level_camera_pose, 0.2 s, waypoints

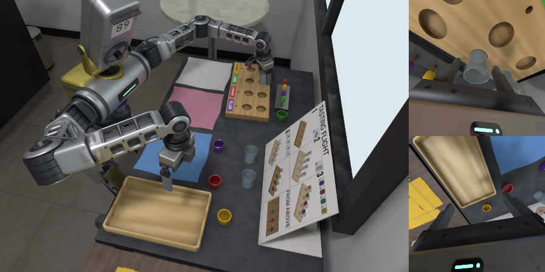R -62 670 488, 0 100 0, 43 0 90, 110. L 306 829 1170, 23 97 9, -30 -2 95, 72. Base. Camera 1665, 1 73 68, 100 -1 0
R484668372500600500543500590110 L576707542523597509470498595072 B500500500

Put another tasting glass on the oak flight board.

hold
